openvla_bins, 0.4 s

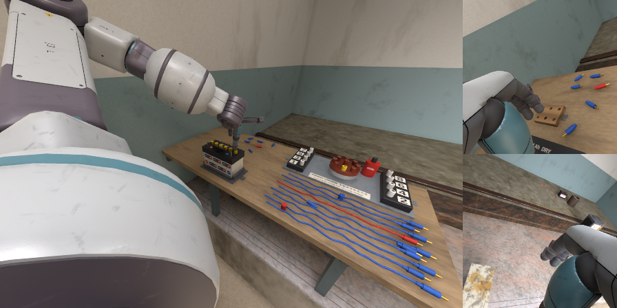R 678 156 10, 0 85 52, 94 -17 29, 119, tips 21 -14 152, 30 130 154, 6 130 155. L 13 -67 750, 0 69 72, 9 72 -69, 78, tips 20 -12 153, 34 -111 155, 9 -110 155. Base. Head 70 31. Camera 498, 0 -86 -51

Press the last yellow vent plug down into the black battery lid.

128 128 128 128 128 128 255 128 128 128 128 128 128 128 128 128 128 112 119 128 128 128 207 129 133 127 128 128 128 128 128 128 128 128 128 128 128
